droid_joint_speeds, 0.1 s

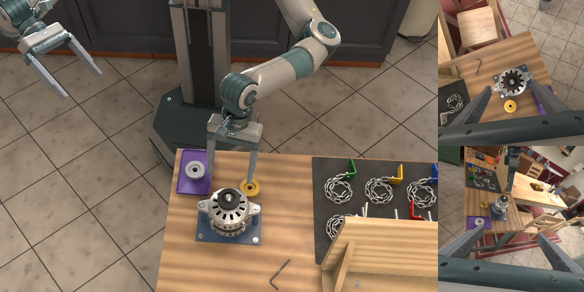R joints 53 39 -23 114 -100 81 -29, 654 -151 1262, 43 70 -56, 90 -28 34, 128. L joints 79 35 -63 78 -114 92 29, 792 281 1140, 31 -3 -95, -12 -99 -1, 96. Torso joints 838. Camera 1385 386 2215, -53 -12 -84, -18 98 -3

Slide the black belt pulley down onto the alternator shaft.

done
